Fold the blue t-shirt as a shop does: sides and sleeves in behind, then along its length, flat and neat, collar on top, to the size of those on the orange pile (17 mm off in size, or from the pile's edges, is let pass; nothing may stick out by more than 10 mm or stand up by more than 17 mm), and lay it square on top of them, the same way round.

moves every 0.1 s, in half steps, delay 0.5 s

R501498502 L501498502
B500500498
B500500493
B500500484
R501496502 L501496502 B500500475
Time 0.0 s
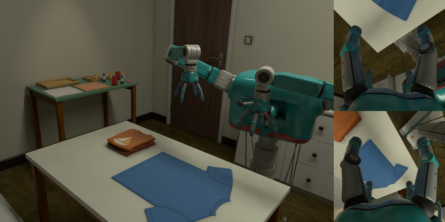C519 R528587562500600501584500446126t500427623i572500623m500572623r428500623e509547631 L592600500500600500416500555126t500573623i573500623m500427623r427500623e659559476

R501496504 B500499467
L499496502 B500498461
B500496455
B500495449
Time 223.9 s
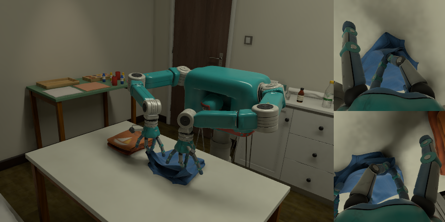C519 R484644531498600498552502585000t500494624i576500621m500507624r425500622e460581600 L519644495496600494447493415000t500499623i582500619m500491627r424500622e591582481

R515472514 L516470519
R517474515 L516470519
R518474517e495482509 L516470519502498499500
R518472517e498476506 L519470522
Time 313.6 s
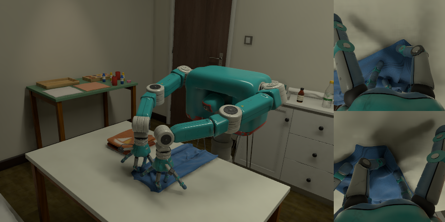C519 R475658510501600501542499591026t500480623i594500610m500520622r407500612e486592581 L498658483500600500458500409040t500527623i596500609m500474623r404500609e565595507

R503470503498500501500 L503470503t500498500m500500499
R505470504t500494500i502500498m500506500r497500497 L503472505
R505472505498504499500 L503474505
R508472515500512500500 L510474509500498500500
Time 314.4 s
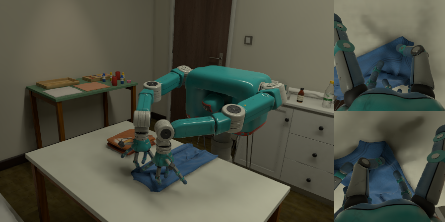C519 R475652510500600500542500591029t500478623i594500610m500521623r407500612e482588583 L498652483500600500458500409041t500528624i596500609m500474623r404500609e567592504

R539474575501522498500e452478553 L549476534502496501500
R539478575501522498500e458484555 L547478534502494501500
R538480573501524498500e466486549 L545480533500494500500
R536486566501524498500 L541488532501494498500
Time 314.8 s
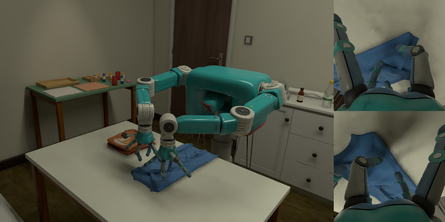C519 R479645518499600500555500583039t500474623i596500608m500527623r408500612e473585589 L503646487500600499461499408040t500527624i596500609m500474623r404500609e574592497

R534488557501522498500 L536488527501494498500
R534492555501520498500 L534492526501494498500
R532492555501520498500 L534492526502494501500
R532494555501522498500 L534490526502494501500
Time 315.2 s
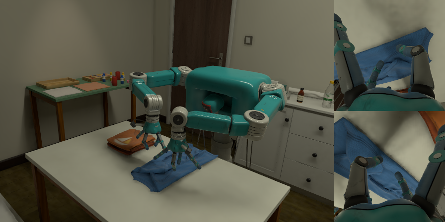C519 R486640534499600499569501572039t500474623i596500608m500527623r408500612e462580602 L513641494499600499465499406040t500527624i596500609m500474623r404500609e585593488

R533494553502522499500 L532492526500494500500
R533494553502520501500 L531492523500494500500
R532494555500520500500 L533492524500494500500
R533494553501520498500 L532494526501494498500
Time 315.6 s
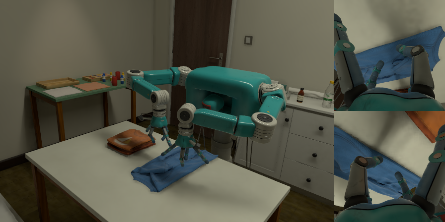C519 R494638547499600499580501560039t500474623i596500608m500527623r408500612e457579609 L521640500500600500470500405040t500527624i596500609m500474623r404500609e591594485

R533494553501520498500 L530496525501494498500
R534496551500520500500 L529496523500494500500e516496494
R530496548500520500500 L527496522500494500500e517484492
R519498530502512499500 L517496515e510486494
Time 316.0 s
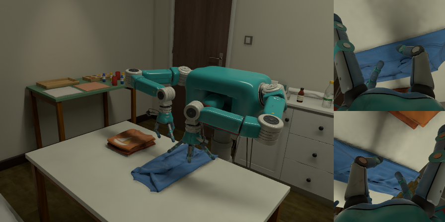C519 R500637559499600500589501546039t500474623i596500608m500527623r408500612e454578615 L528638505499600500474500403040t500527624i596500609m500474623r404500609e596594482

R507500510 Le503492497
R502498501500500500500
hold
hold
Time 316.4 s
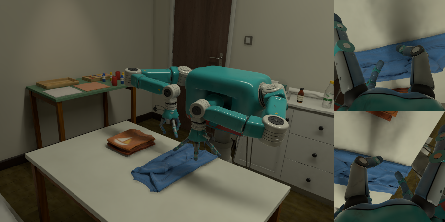C519 R507636570499600499595501531039t500474623i596500608m500527623r408500612e453578618 L535638510500600500479500402040t500527624i596500609m500474623r404500609e600595481

L487498517506490502500t500495499m500504500
L470500533510480503500t500496499m500504499
L465500538510476501500t500492497i498500501m500510496r502500502
L466498534512476501500t500499500i500500499m500502500r500500499
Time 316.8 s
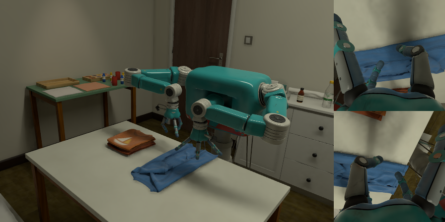C519 R509637572500600500596500528039t500474623i596500608m500527623r408500612e452578619 L536638511500600500480500402040t500527624i596500609m500474623r404500609e601592480

L468498533512476503500t500495498i499500500m500507498r501500501
L468500533512476503500t500501501i502500498m500498502r499500499
L469502531512476501500t500497499i501500500m500503499r499500499
L472502527512476501500t500503502i502500499m500497502r498500498
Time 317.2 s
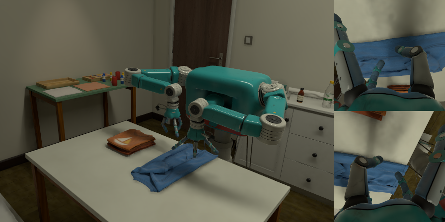C519 R509636572500600500596501528039t500474623i596500608m500527623r408500612e452578619 L533638515499600504487504401035t500524623i596500609m500476623r404500609e598594481

L474502526510478503500t500501501r498500498
L477502525510478503500r497500497
L477502523512476503500
L478504519512476501500
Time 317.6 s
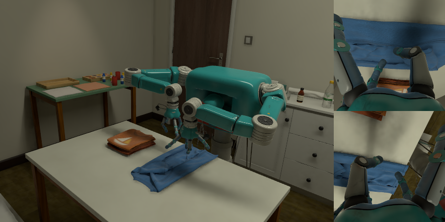C519 R509637572500600500596500528039t500474623i596500608m500527623r408500612e452578619 L524638523496599513508514401026t500520622i595500609m500481622r406500610e592596485

L478504519512476501500r497500497
L481504516512476503500
L484506514509480505500
L486508513507482504500
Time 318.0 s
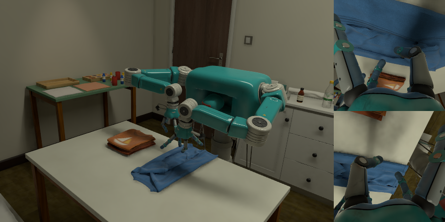C519 R509637572500600500596500528039t500474623i596500608m500527623r408500612e452578619 L518639529492598521525522406029t500521623i597500608m500479623r406500610e588599488

L486510513509484505500
L487512511509484507500
L487516509507484506500
L487518509507484506500
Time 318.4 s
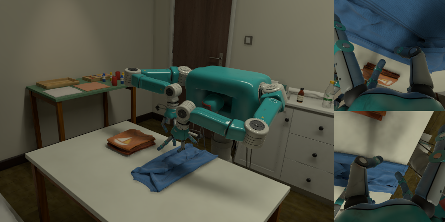C519 R509637572500600500596500528039t500474623i596500608m500527623r408500612e452578619 L513641532486595528541531414029t500521623i597500608m500479623r406500610e586602490

L490520507507484506500
L492522506509484507500
L493524504509484507500
L493522504507486506500
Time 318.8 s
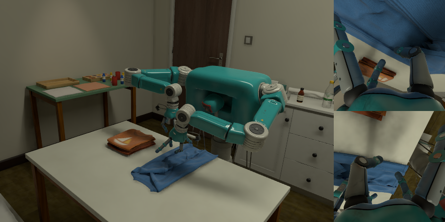C519 R509637572500600500596500528039t500474623i596500608m500527623r408500612e452578619 L510644535479593531550538422029t500521623i597500608m500479623r406500610e587606491

L495512503503492503500
hold
hold
hold
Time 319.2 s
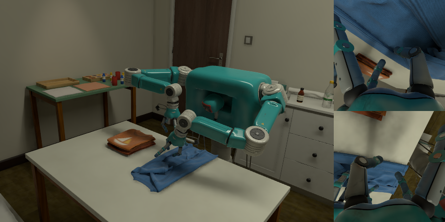C519 R509637572500600500596500528039t500474623i596500608m500527623r408500612e452578619 L507649536471590534557545431029t500521623i597500608m500479623r406500610e589611492

L496502499497500497500
L490508497491500493500
L488510499490500491500
L490508499490498491500
L490506499490498491500
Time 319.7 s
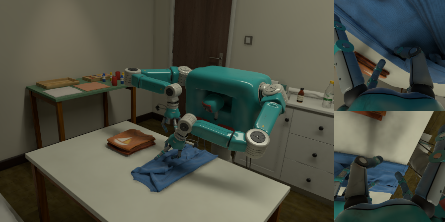C519 R509637572500600500596500528039t500474623i596500608m500527623r408500612e452578619 L506652536468588534560547435029t500521623i597500608m500479623r406500610e590614493

L489506501490500491500
L489502503492500492500
L490502506493500494500
L490502506493500494500
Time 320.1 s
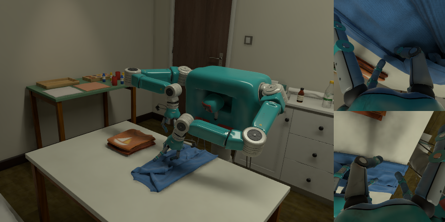C519 R509637572500600500596500528039t500474623i596500608m500527623r408500612e452578619 L504654536472591530562541433029t500521623i597500608m500479623r406500610e587613494

L490500506493500494500
L490498506495500496500
L492498506
L493498509
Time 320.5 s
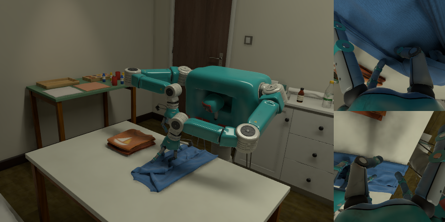C519 R509637572500600500596500528039t500474623i596500608m500527623r408500612e452578619 L502655536478595524565533431029t500521623i597500608m500479623r406500610e581610497

L492498506
L492496506
L493496509
L495496509
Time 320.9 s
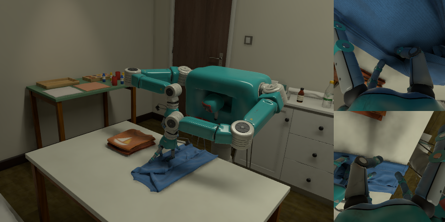C519 R509637572500600500596500528039t500474623i596500608m500527623r408500612e452578619 L499656537482596519566527430029t500521623i597500608m500479623r406500610e577608500

L495496509
hold
L499498502
hold
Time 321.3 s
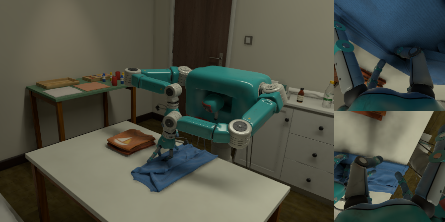C519 R509637572500600500596500528039t500474623i596500608m500527623r408500612e452578619 L497656538482596519566526430029t500521623i597500608m500479623r406500610e575608501

hold
L501498502494500492500t500496500m500504500r498500498
L501500502487500486500m500505500
L501502502485500486500t500495500m500505500
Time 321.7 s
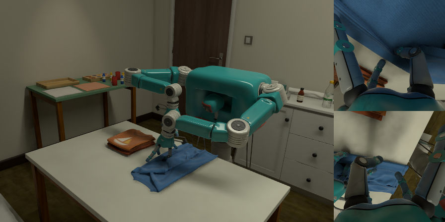C519 R509637572500600500596500528039t500474623i596500608m500527623r408500612e452578619 L496656539482596519566526430029t500521623i597500608m500479623r406500610e574608503

L502500499487500488500t500495500m500505500
L505498497491500493500t500495500m500505500
L505498497495500496500t500495500m500506500
L505498497t500495500m500506500
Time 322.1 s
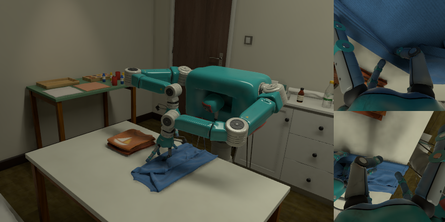C519 R509637572500600500596500528039t500474623i596500608m500527623r408500612e452578619 L496656539485598516567522429026t500520623i597500608m500480623r406500611e573607503

L505496497t500495500m500506499
L505494495t500495500m500507499
L505494497t500495500m500507499
L504496499t500495500
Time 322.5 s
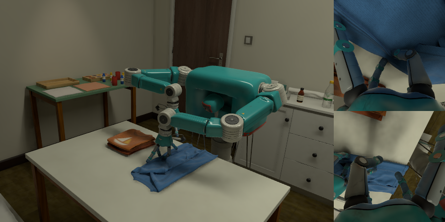C519 R509637572500600500596500528039t500474623i596500608m500527623r408500612e452578619 L497657539493599508568511428015t500514623i597500608m500485624r406500611e568604507

L502496499t500495500m500507501
Lt500494499m500508501
Lt500493499m500510499
Lt500494496m500511495
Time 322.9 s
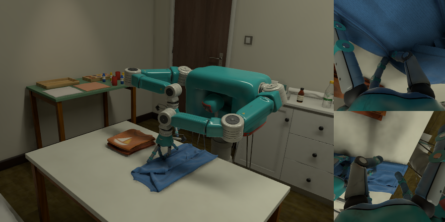C519 R509637572500600500596500528039t500474623i596500608m500527623r408500612e452578619 L498657538493599507568510428004t500508623i597500608m500491624r406500611e569604506

Lt500488493i498500502m500521490r499500499
Lt500482489i495500505m500529484r502500502
Lt500481488i493500506m500531482r505500504
Lt500480488i494500505r506500504
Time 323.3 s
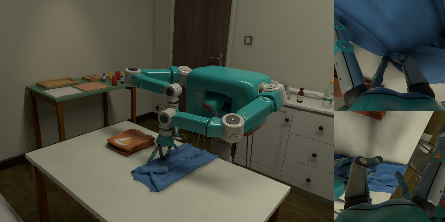C519 R509637572500600500596500528039t500474623i596500608m500527623r408500612e452578619 L498656537493599507568510428001t500506625i597500608m500492628r406500611e569604506

Li495500504r506500504
R501498502 Li494500504r505500504
R500498506 L502496501r506500504
R501498511 L504492501
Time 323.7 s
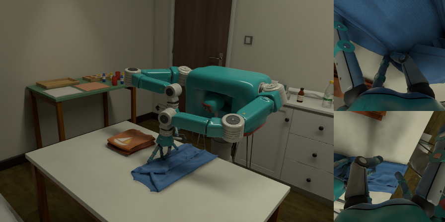C519 R509637572500600500596500528039t500474623i596500608m500527623r408500612e452578619 L498656537493599507568510428000t500508626i594500611m500494628r408500612e569604506

R503496513 L504490499i496500503r503500502
R502496515 L505490497i495500503r502500501
R499498518 L505488497i496500502
R499498518 L504488499i499500500
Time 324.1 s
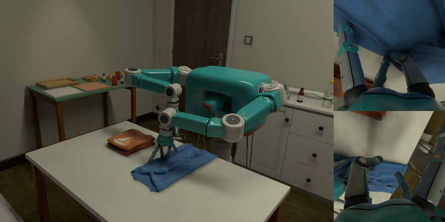C519 R509637573500600500596500528039t500474623i596500608m500527623r408500612e452578619 L498656537493599507568510428000t500508626i587500616m500495627r414500617e569604506

R501498519 L505488497i499500500r501500500
R501496517 L505488497i497500501r502500501
R500496515 L505490497i496500502
R501498511 L502492499i496500502r503500501
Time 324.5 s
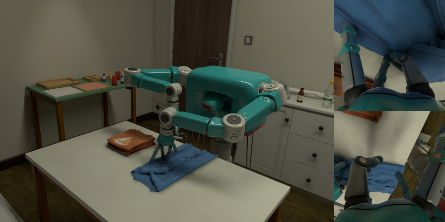C519 R509637575500600500596501528039t500474623i596500608m500527623r408500612e452578621 L499655537493599507568510428000t500508626i582500619m500495627r419500620e570603505

R502498507 Li497500502r502500501
L502496501
Lr502500501
hold
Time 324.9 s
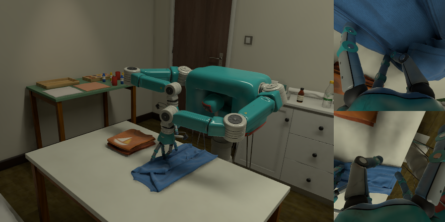C519 R508636579499600499596501528039t500474623i596500608m500527623r408500612e451577623 L500653536493599507568510428000t500508626i579500620m500495627r420500620e570602504

R502498501500502500500t500503500m500497500 Li501500499r501500500
R507498504500514500500t500503499i500500501m500496499 Lr501500500
R514498508500528500500t500502500m500498500 L502496501i501500499
R518498509500532500500t500502499m500497499 L502494501i499500500
R519500507500532500500t500506498i496500503m500493498r498500498e504496487 L502494501
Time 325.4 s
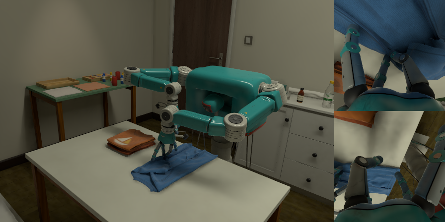C519 R508637580499600500596501528039t500474623i596500608m500527623r408500612e451577624 L500652536493599507568510428000t500508626i576500622m500495627r423500622e571602503

R519500505500534500500t500501500i499500500m500499500r496500497e504496485 L502494499
R520500503501534498500t500503499i498500501m500495499r497500497 L504492499
R520502503501532498500t500497502i502500498m500503502 L504492499
R518504501500532500500t500497501i501500499r497500497 L502494501
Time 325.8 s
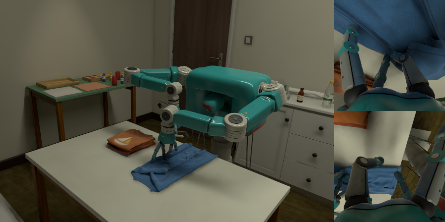C519 R510637581500600500599501514034t500476623i597500608m500524622r408500612e451578624 L500652536493599507568510428000t500508626i577500621m500495627r425500622e571602503

R519504499502532501500i501500500 L502492499
R519504499502532501500 L504492499
R518504497500534500500i501500500m500501500 L504492499
R516504494500534500500 L502492499
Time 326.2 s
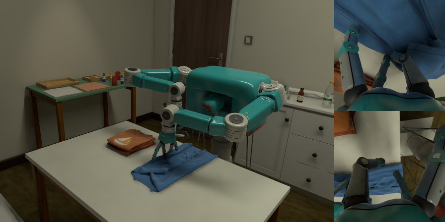C519 R514637582500600500599500489027t500479622i594500610m500520622r407500612e452578620 L501651535493599507568510428000t500508626i575500622m500495627r425500622e571602503

R516506494500532500500 L502492499
R517506492501530502500 L504492499
R517508490501530502500 L504492499
R520512489503530503500i501500499
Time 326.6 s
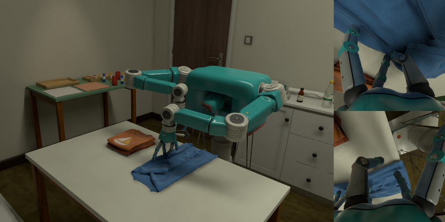C519 R518639582500600501594500465033t500476623i596500609m500523623r408500612e454580616 L501650535493599507568510428000t500508626i575500622m500495627r425500622e571601502

R520516489503528503500 L502494501
R520516487503528505500 L502494499
R519520484503528505500 L502492499
R519522483503528503500 L504494501
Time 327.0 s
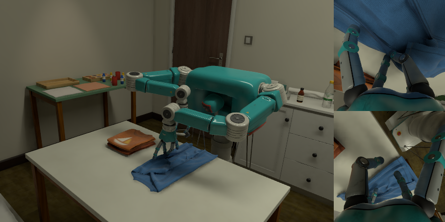C519 R521640580499600501584501445034t500476623i596500609m500523623r408500612e456582611 L501649534493599507568510428000t500508626i575500622m500495627r425500622e572601501

R521524483503528503500 L502494501
R519522484503526503500 L502496501
R513512491501516502500 L502496501
hold
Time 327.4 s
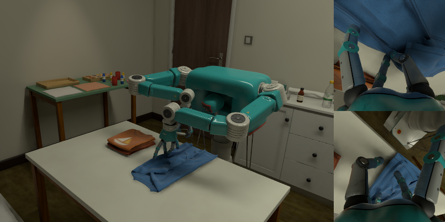C519 R526645577497600504567505426034t500476623i595500610m500523623r408500612e460585604 L502649534493599507568510428000t500508626i575500622m500495627r425500622e572600501

R502498501500500500500
hold
Rt500504500m500496500r496500496
R507500496502496501500m500495500
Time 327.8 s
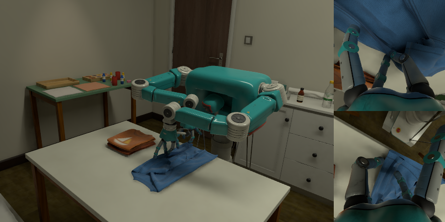C519 R530649573496600507552508415034t500476623i595500610m500523623r408500612e465590598 L502648534493599507568510428000t500508626i575500622m500495627r425500622e572600501

R513502491501492502500t500505500m500495500
R515504490501490502500t500504500m500496500
R515504492503490503500t500504499i501500499m500494498r496500497
R510504493503492503500t500502500m500498500r496500496
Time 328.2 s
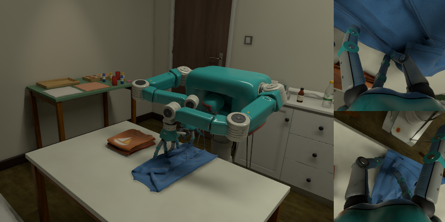C519 R530650573496600508550509414034t500476623i595500610m500523623r408500612e466590598 L502648534493599507568510428000t500508626i575500622m500495627r425500622e572600501

R510506493502492501500t500504498m500494497r497500497
R507506496502490501500t500499501m500501501r498500498
R504506499501492502500t500500501i502500498
R502506499501496502500
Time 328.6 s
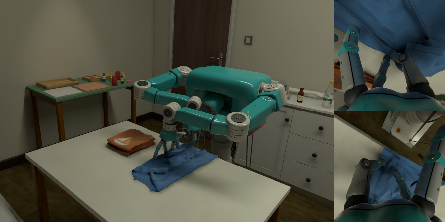C519 R533651571494599509555511417023t500482623i595500610m500518623r408500612e468591595 L502648534493599507568510428000t500508626i575500622m500495627r425500622e572600501

R502506501
R501506502
R501508502
R502508501
